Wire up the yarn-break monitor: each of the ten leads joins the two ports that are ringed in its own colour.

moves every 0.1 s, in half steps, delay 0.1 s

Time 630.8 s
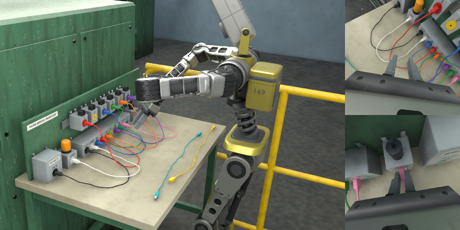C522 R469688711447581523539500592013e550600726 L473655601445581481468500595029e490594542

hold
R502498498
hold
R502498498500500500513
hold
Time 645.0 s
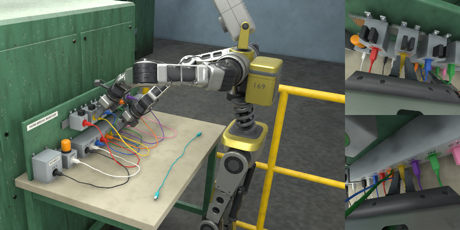C522 R446688651434574494536539585013e533609689 L431654621446581523539500592013e487581548

L506498497
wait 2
R506500501500502500510 L506498497500500498513
R506500501500502500509
hold
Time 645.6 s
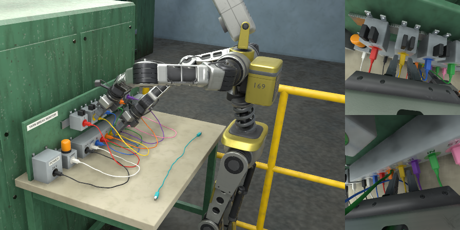C522 R446688651433574494536539584022e533609690 L432654620446581523539500592026e488581547

hold
R506494499 L506494497
R520482500 L521482492e508486483
R539468488504500498497 L542474475500494502496e516482466
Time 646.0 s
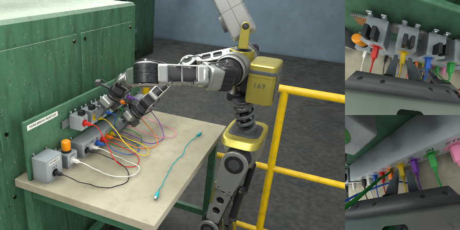C522 R448686651434574494537539584022e533608692 L434653620447581523539500592026e488580546

R558462463509498495500 L561472453500480502500
R566450444517498492500 L573488430500462502497
R564430441523500489500 L577516411498446500500
R563414449525504489500 L577538399496434498500
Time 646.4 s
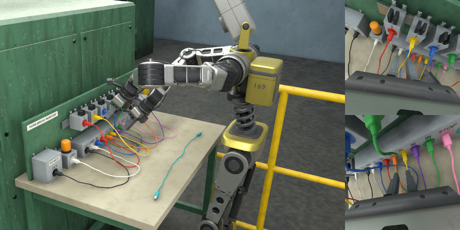C522 R461675641437578502538528588019e531598692 L448650606442581508515501599019e493580535

R564404463525506489500 L579546395494430499500
R575424486523520487500 L579550395494430499500e508524483
R590466512521542486500 L579552395494432499500e507522489
R600504533517558488500 L579552393492432497500
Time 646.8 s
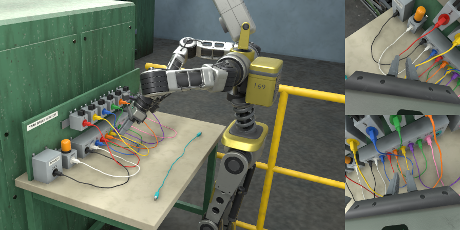C522 R477660638447581524553510584019e529586686 L465661583447581476465504593019e496585531

R604524547513564489500 L579552393489432495500
R608534552511568489500 L579552395489432491500
R609538554509568487500 L579550397491432489500
R608540552507568487500 L575548401491434489500
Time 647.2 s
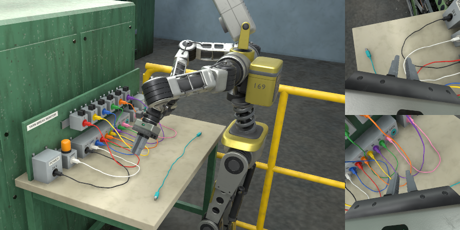C522 R500666648471581551586499551019e529591685 L482672561470581449425513564019e500591526

R608540552506568485500 L570548410491440489500
R606540553504566485500 L562546421493446489500
R606540551502566484500e512530539 L555542432495454491500
R604540549500566484500e515520547 L544536445497464492500
